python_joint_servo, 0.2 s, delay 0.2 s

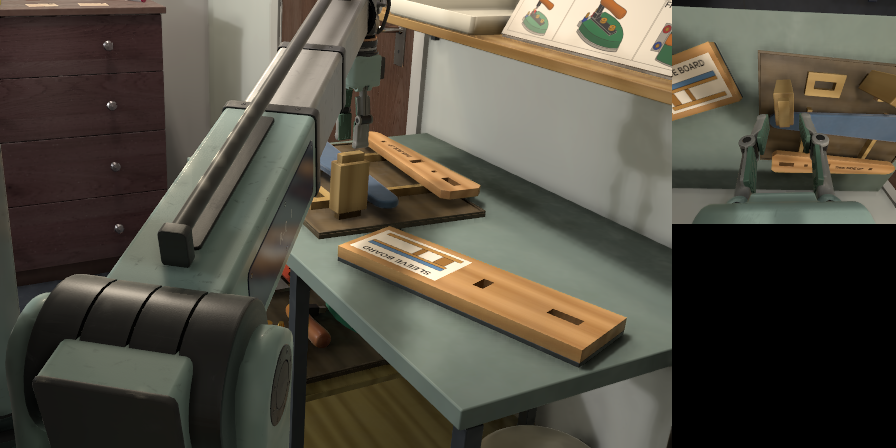R joints -51 103 159 197 0 -103 47, 548 622 152, 0 0 -100, -8 100 0, 39. Torso joints 510. Base. Camera -71 -475 506, 44 81 -38, 89 -46 5
arm.servo_j([-0.896, 1.793, 0.159, 0.197, -0.002, -1.789, 0.820])
arm.gripper.move(0.039)
torso.move(0.510)
base.move(0.000, 0.000, 0.000)

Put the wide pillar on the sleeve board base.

arm.servo_j([-0.895, 1.760, 0.155, 0.193, 0.000, -1.745, 0.817])
arm.gripper.move(0.023)
